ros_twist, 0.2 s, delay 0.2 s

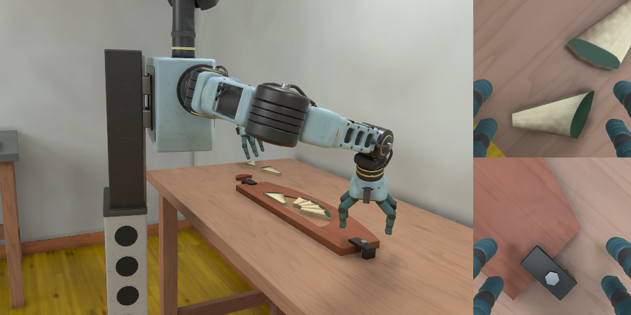R 440 -320 77, 20 26 -94, 81 -59 1, 87, tips 19 -52 131, 19 51 131, -19 52 131, -19 -51 131. L 442 534 61, 30 -18 -94, -52 -85 0, 97, tips 19 57 131, 19 -56 131, -19 -57 131, -19 56 131. Base. Camera -138 -1192 453, 27 94 -22, 96 -27 3

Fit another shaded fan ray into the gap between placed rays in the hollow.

right_twist: {linear: {x: 0.000, y: 0.000, z: 0.000}, angular: {x: 0.00, y: 0.00, z: 0.00}}
right_gripper: {position: 0.087}
right_thumb: {thumb_x: 0.000, thumb_y: 0.000, thumb_z: 0.000}
right_index: {index_x: 0.000, index_y: 0.000, index_z: 0.000}
right_middle: {middle_x: 0.000, middle_y: 0.000, middle_z: 0.000}
right_ring: {ring_x: 0.000, ring_y: 0.000, ring_z: 0.000}
left_twist: {linear: {x: 0.001, y: -0.002, z: 0.001}, angular: {x: -0.03, y: 0.00, z: 0.00}}
left_gripper: {position: 0.097}
left_thumb: {thumb_x: 0.000, thumb_y: 0.000, thumb_z: 0.000}
left_index: {index_x: 0.000, index_y: 0.000, index_z: 0.000}
left_middle: {middle_x: 0.000, middle_y: 0.000, middle_z: 0.000}
left_ring: {ring_x: 0.000, ring_y: 0.000, ring_z: 0.000}
cmd_vel: {linear: {x: 0.000, y: 0.000}, angular: {z: 0.00}}
